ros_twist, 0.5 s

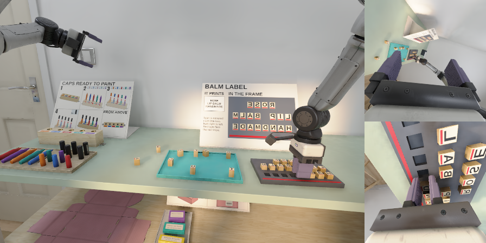R 236 -448 831, 0 1 -100, 96 29 0, 19. L 224 327 1194, 62 -66 -42, 27 -33 91, 94. Base. Camera -434 -331 1151, 89 38 -27, 39 -92 0

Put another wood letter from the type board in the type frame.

right_twist: {linear: {x: 0.000, y: 0.001, z: 0.000}, angular: {x: -0.02, y: 0.00, z: 0.00}}
right_gripper: {position: 0.034}
left_twist: {linear: {x: 0.000, y: 0.000, z: 0.000}, angular: {x: 0.00, y: 0.00, z: 0.00}}
left_gripper: {position: 0.094}
cmd_vel: {linear: {x: 0.000, y: 0.000}, angular: {z: 0.000}}
